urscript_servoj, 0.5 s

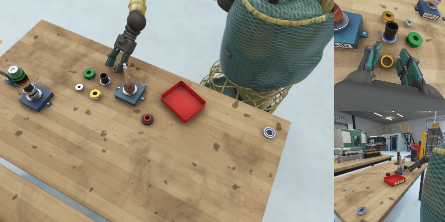R joints 114 60 62 129 51 43 62, 723 -156 34, 68 36 -64, 47 -88 0, 49. Torso joints 397. Camera 805 639 966, -20 -44 -87, -92 40 1
servoj([1.9819, 1.0407, 1.0877, 2.2537, 0.8874, 0.7479, 1.0740])
rq_move(143)
set_torso([0.397])

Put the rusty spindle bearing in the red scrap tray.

servoj([2.0636, 1.0267, 1.1013, 2.2628, 1.0060, 0.7804, 1.0401])
rq_move(100)
